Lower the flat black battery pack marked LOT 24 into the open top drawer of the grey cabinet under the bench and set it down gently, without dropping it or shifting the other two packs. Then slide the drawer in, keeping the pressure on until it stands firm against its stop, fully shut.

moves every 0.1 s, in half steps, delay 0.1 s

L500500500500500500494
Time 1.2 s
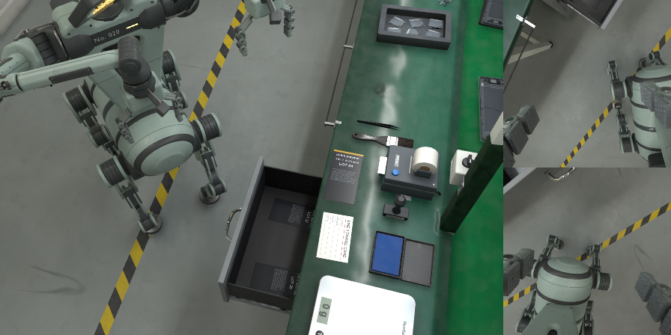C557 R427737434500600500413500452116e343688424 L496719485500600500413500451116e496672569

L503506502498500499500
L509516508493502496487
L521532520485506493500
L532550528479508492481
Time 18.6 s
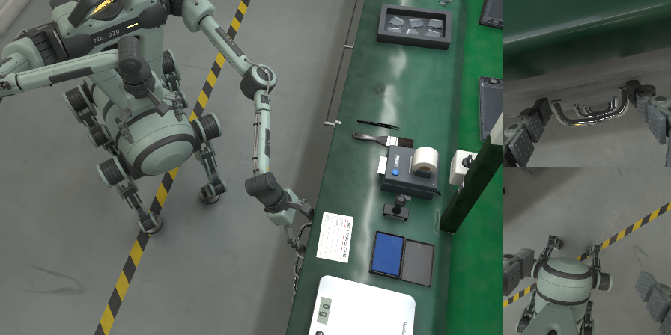C557 R427737434500600500413500451116e343688424 L521813398550585486473500404093e489762492

hold
hold
L502498501499502497504
L484496507499502497516
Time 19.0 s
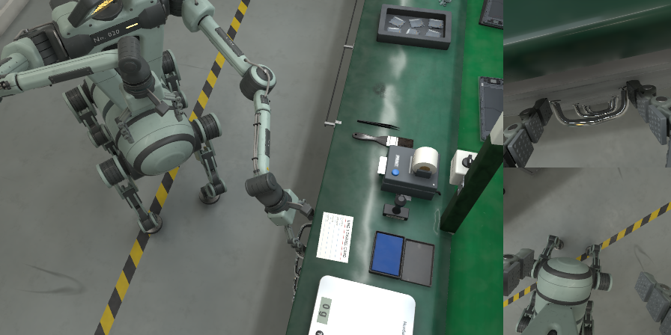C557 R427737434500600500413500451116e343688424 L521813398550585486473500404093e489762492

L451492515498500499500
L421484523500500500525
L411476524
L416470524
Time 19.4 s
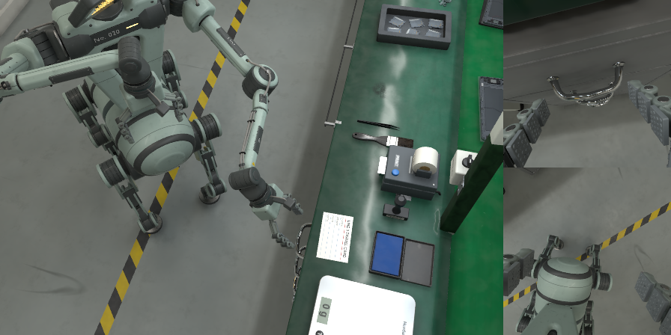C557 R427737434500600500413500451116e343688424 L509810402551585485472500404100e491765495

L435476519e500500500
L457484514
L480494507
hold
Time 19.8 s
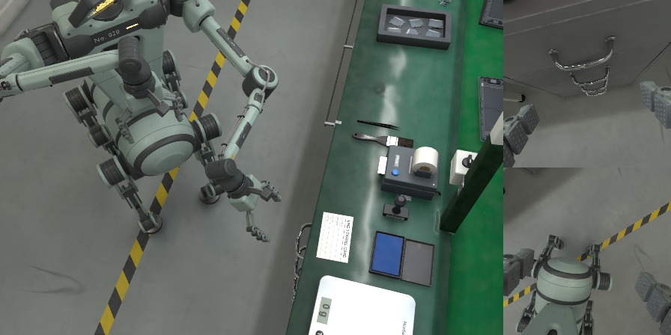C557 R427737434500600500413500451116e343688424 L496806405551585485472500404116e491766495

L500500500
hold
hold
hold
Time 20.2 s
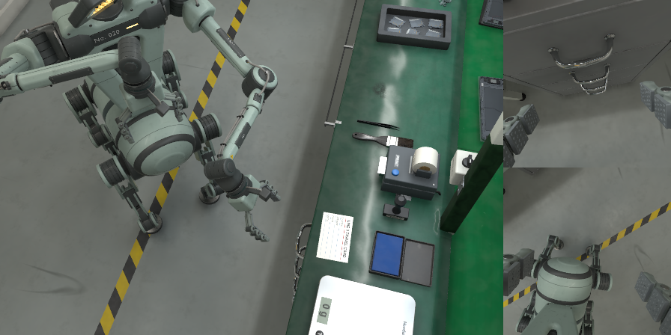C557 R427737434500600500413500451116e343688424 L496805405551585486473500404116e490765495

hold
hold
hold
hold
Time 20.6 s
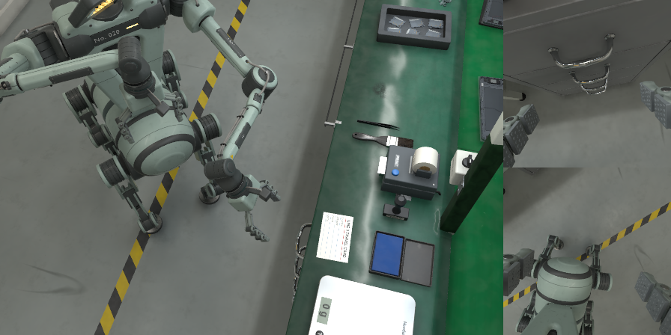C557 R427737434500600500413500451116e343688424 L496805405551585486473500404116e490765495

hold
hold
hold
hold
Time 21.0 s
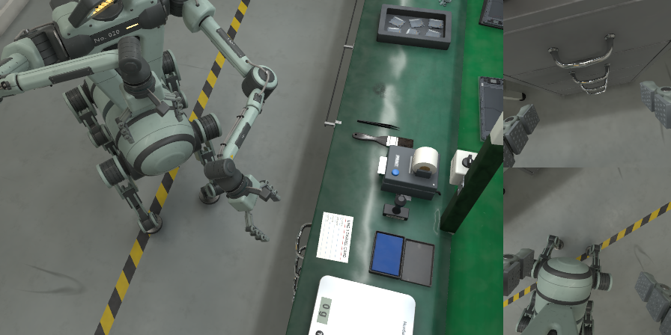C557 R427737434500600500413500451116e343688424 L496805405551585486473500404116e490765495

done
